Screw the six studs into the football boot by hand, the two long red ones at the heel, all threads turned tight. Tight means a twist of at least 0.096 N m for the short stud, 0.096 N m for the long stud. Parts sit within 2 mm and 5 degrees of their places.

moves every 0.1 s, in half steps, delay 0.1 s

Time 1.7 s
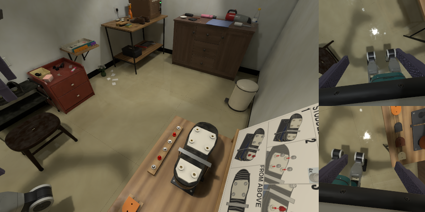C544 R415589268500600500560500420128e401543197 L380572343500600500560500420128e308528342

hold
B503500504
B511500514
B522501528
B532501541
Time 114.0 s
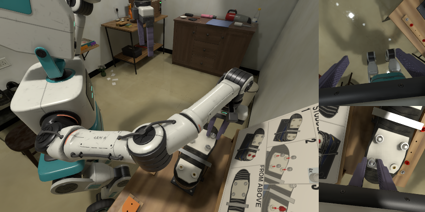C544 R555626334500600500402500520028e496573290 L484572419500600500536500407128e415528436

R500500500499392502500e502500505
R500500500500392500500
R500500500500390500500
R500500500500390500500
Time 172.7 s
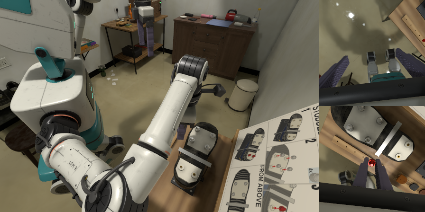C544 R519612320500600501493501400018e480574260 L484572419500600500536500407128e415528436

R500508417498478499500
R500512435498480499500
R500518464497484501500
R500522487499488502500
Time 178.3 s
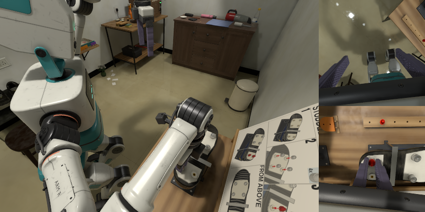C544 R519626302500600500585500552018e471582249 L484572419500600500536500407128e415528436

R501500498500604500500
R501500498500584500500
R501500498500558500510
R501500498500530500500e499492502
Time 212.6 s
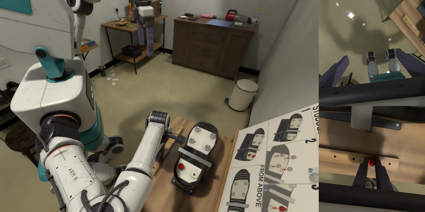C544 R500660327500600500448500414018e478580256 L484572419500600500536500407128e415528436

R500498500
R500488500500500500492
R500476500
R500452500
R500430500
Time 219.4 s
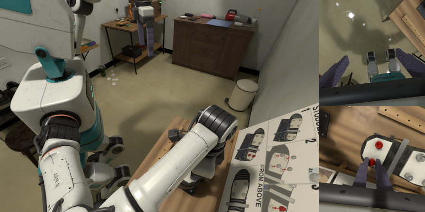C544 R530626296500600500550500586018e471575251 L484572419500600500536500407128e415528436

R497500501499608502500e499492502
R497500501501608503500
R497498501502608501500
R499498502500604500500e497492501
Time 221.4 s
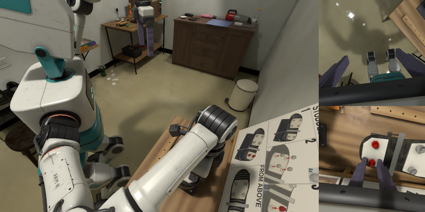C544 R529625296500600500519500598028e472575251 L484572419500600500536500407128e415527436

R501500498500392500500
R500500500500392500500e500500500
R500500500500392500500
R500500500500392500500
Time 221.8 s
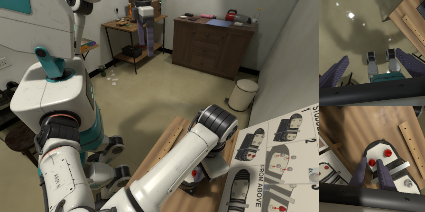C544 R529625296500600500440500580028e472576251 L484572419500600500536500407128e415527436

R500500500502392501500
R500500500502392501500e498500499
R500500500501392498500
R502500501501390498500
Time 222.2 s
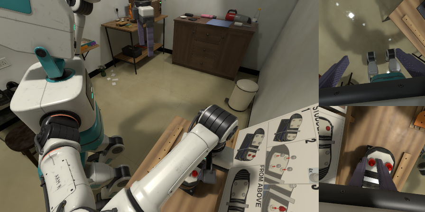C544 R529626296500600500402500520028e472577251 L484572419500600500536500407128e415528436

R500500500500390500500
R500500500500392500500e500500500
R500500500500392500500
R500500500500392500500
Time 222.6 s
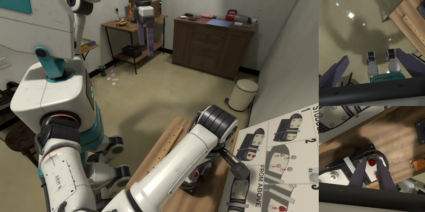C544 R530625296500600501427500432028e472577251 L484572419500600500536500407128e415528436

R500500500500392500500
R500500500500392500494e500500500
R500500500500400500500
R500500500500414500500
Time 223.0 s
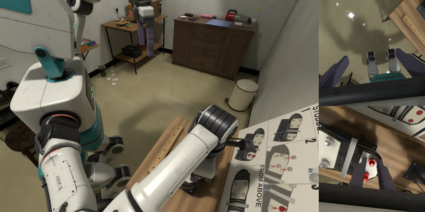C544 R530626296500600501490501401028e473578251 L484572419500600500536500407128e415527436

R500500500498450499500
R500500500498484499500
R500500500
R500500500500500500491
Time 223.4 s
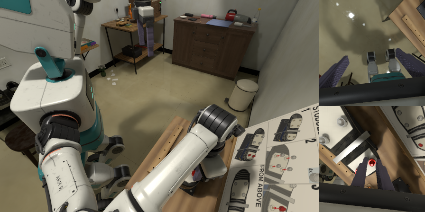C544 R530625296500600500521500402022e473578251 L484572419500600500536500407128e415527436

hold
hold
R500500500500500500492
R500500500502500501492
hold
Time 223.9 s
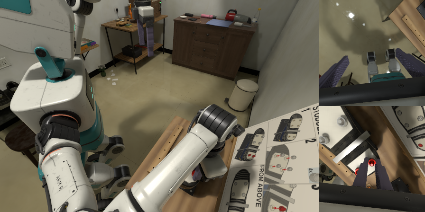C544 R530625296500600500521500402018e473578251 L484572419500600500536500407128e415527436

hold
R500500500500536500500
R500500500500574500500e499492502
R500500500500592500500
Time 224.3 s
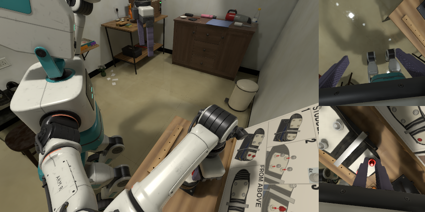C544 R530626296500600500493500400018e473578251 L484572419500600500536500407128e415528436

R500500500500602500500
R500500500500608500500
R500500500500608500500e499492502
R500500500500608500500
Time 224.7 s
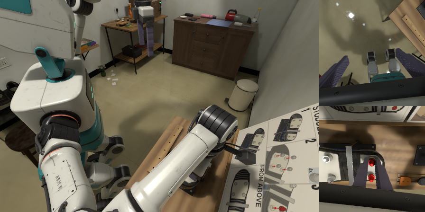C544 R530626296500600500423500436018e472577251 L484572419500600500536500407128e415528436

R500500500500610500500
R500500500499610502500
R500500500499608502500
R500500500500608500500e499490502
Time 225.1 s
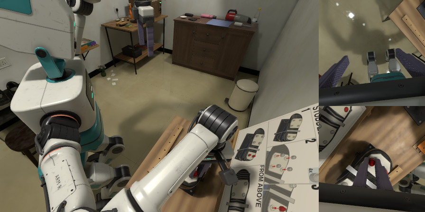C544 R530626296500600500403500524018e472577251 L484572419500600500536500407128e415528436

R500500500500608500500
R500500500500608500500
R500500500500610500500
R500500500500610500500
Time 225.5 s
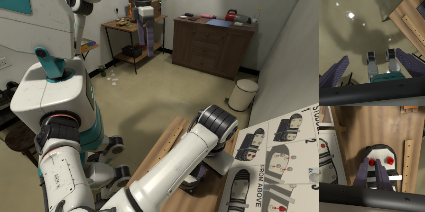C544 R530626296500600500454500589018e472576251 L484572419500600500536500407128e415528436

R500500500499608502500e497492501
R500500500499608502500
R500500500500608500500
R500500500500608500500
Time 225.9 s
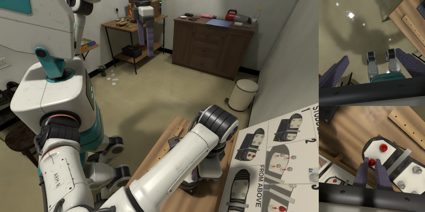C544 R530626296500600500524500597018e472575251 L484572419500600500536500407128e415528436

R500500500500608500500e497492501
R500500500500610500500
R500500500499610502500
R500500500499608502500
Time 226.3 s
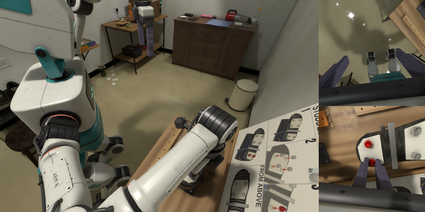C544 R530626296500600500593500537018e471574251 L484572419500600500536500407128e415528436

R500500500500606500500e497490501
R500500500500598500500
R500500500499582502510
R500500500499548502500
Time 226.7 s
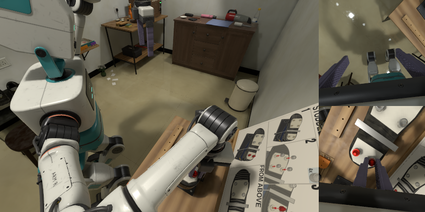C544 R530626296500600500597500475018e471573252 L484572419500600500536500407128e415528436

R500500500500516500500
hold
R500500500500494500500
R500500500500464500500
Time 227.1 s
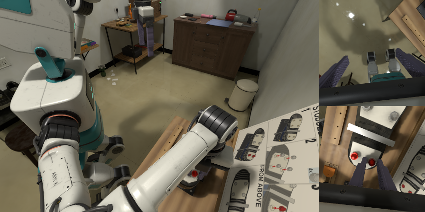C544 R530626296500600500596500473028e471573251 L484572419500600500536500407128e415528436

R500500500500430500500
R500500500500408500500
R500502500500396500500e500500500
R500500500500392500500
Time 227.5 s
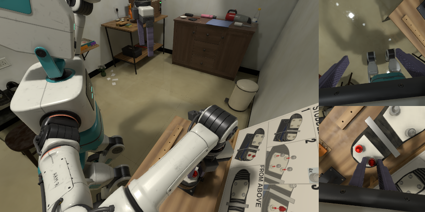C544 R530626296500600500594500534028e471574252 L484572419500600500536500407128e415528436

R500498500500392500500
R500500500500392500500
R500502500501392498500e500500500
R500500500501392498500
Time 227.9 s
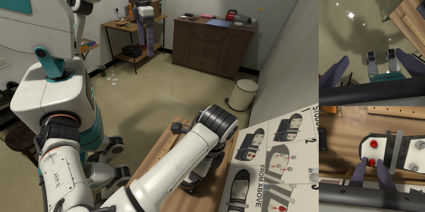C544 R530626296500600500528500596028e471575251 L484572419500600500536500407128e415528436

R499500502500392500500
R500502500500390500500
R501500498500390500500
R500500500500392500500e500500500
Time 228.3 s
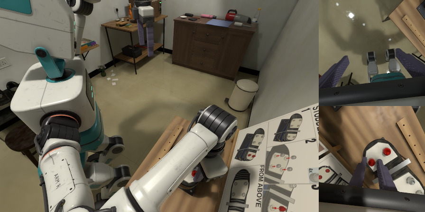C544 R530626296500600500456500590028e472576251 L484572419500600500536500407128e415528436

R500500500500392500500
R500500500500392500500
R500500500502392501500
R500500500502392501500e500500500
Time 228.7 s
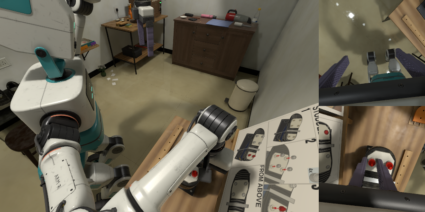C544 R530626296500600500404500528028e472577251 L484572419500600500536500407128e415528436

R500500500500392500500
R499500502500390500500
R500500500500392500500
R500500500500392500500e500500500
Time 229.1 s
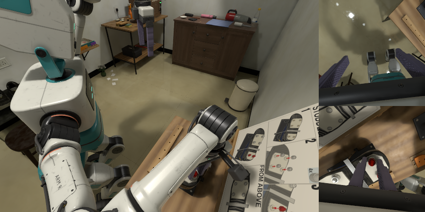C544 R530626296500600500415500447028e472578251 L484572419500600500536500407128e415528436

R500500500500392500500
R500500500500392500500
R501502498500394500494
R500500500500402500500e498498499
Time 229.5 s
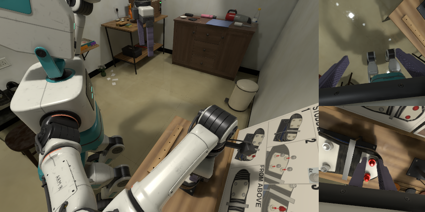C544 R530626296500600500482500402028e473578251 L484572419500600500536500407128e415528436

R500500500500418500500
R500500500500452500500
R500500500500484500500
hold
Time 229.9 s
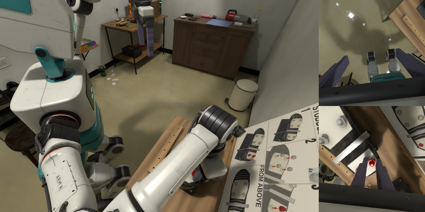C544 R530626296500600500521500402022e473578251 L484572419500600500536500407128e415527436

R500500500500500500491
hold
hold
R500500500500500500492
R500500500500500500492
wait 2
R500500500500536500500
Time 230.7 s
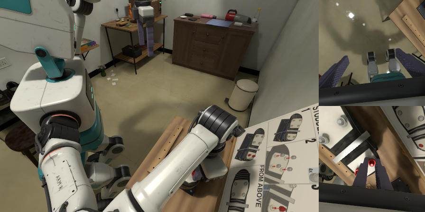C544 R530626296500600500521500402018e473578251 L484572419500600500536500407128e415527436

R500500500500572500500
R500500500500592500500
R500500500500604500500e499492502
R500500500500608500500
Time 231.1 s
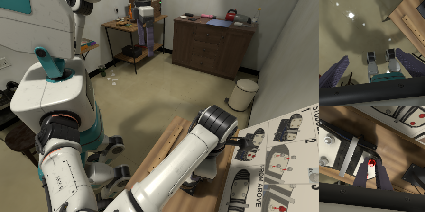C544 R530626296500600500456500410018e472578251 L484572419500600500536500407128e415528436

R500500500500608500500
R500500500500608500500
R500500500500608500500e499492502
R500500500499608502500
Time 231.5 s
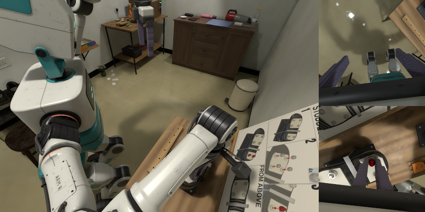C544 R530626296500600500404500472018e472577251 L484572419500600500536500407128e415528436

R500500500499610502500
R500500500500610500500
R500500500500608500500
R500500500500608500500e499490502
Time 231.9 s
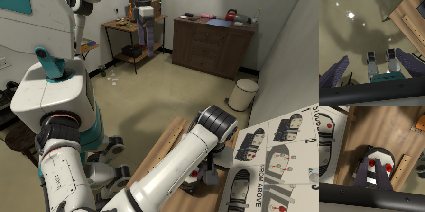C544 R530626296500600500415500553018e472577251 L484572419500600500536500407128e415528436

R500500500500608500500
R500500500500608500500
R500500500500610500500
R500500500500610500500e499492502
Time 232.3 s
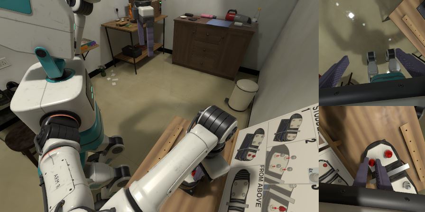C544 R530626296500600500493500600018e472576251 L484572419500600500536500407128e415528436

R500500500499608502500
R500500500499608502500
R500500500500608500500
R500500500500608500500e497492501
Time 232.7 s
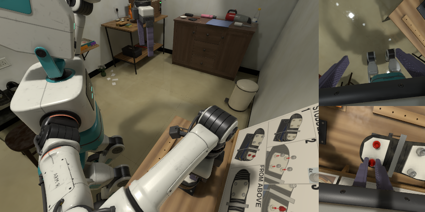C544 R530626296500600500561500579018e471575251 L484572419500600500536500407128e415528436

R500500500499610502500
R500500500500610500500
R500500500499606502500
R500500500499596502500
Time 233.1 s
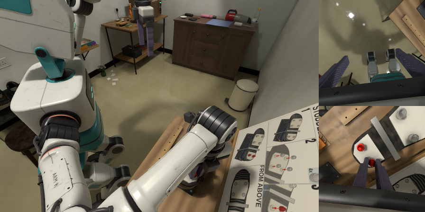C544 R530626296500600500600500498018e471574251 L484572419500600500536500407128e415528436

R500500500500582500510e497492501
R500500500500548500500
R500500500500516500500
hold
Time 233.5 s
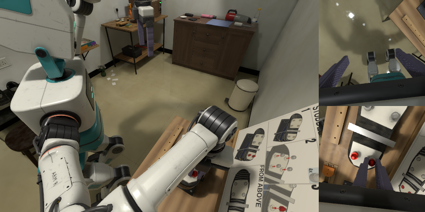C544 R530626296500600500595500469028e471573251 L484572419500600500536500407128e415528436

R500500500500494500500
R500500500500464500500
R500500500500430500500
R500500500500408500500
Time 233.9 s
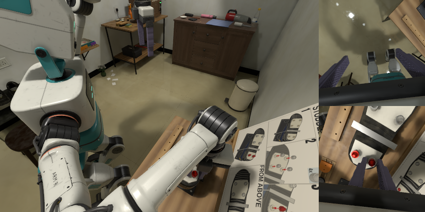C544 R530626296500600501600500496028e471574251 L484572419500600500536500407128e415528436

R500500500500398500500
R500500500500394500500e500500500
R500500500500392500500
R500500500501390498500
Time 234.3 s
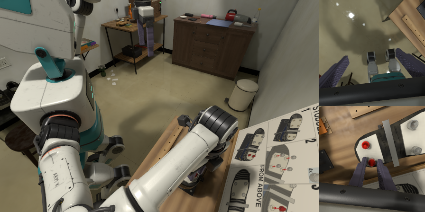C544 R530626296499600500572500569028e471574252 L484572419500600500536500407128e415528436

R500502500501390498500
R500500500500392500500e500500500
R500500500500392500500
R500500500500392500500
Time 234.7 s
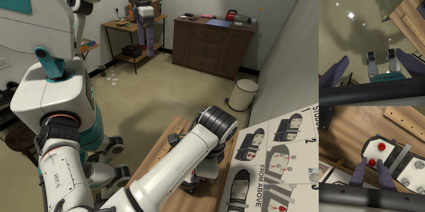C544 R530626296500600500496500600028e472575251 L484572419500600500536500407128e415528436

R498502499500392500500
R500500500501392498500e498500499
R500500500500390500500
R500498500500390500500
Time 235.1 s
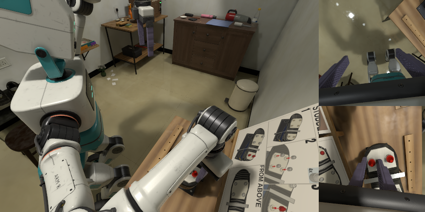C544 R529626296500600500423500564028e472576251 L484572419500600500536500407128e415528436

R500500500500392500500
R500500500500392500500e500500500
R500500500500392500500
R502500501502392501500
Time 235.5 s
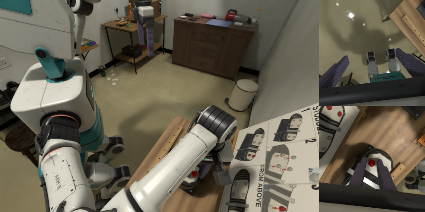C544 R529626296500600500403500476028e472577251 L484572419500600500536500407128e415528436

R500500500502392501500
R500500500500392500500e500498500
R500500500500392500500
R500500500500392500500
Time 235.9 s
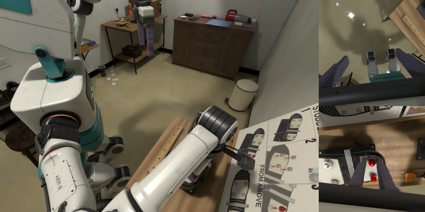C544 R530626296500600500444500417028e472577251 L484572419500600500536500407128e415528436

R500500500500392500494
R500500500500402500500
R500500500500420500500e498498499
R500500500500452500500
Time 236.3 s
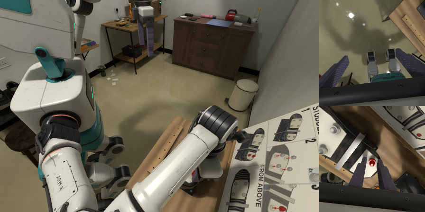C544 R530626296499600500518500402022e473578251 L484572419500600500536500407128e415528436

hold
hold
R500500500500500500491
hold
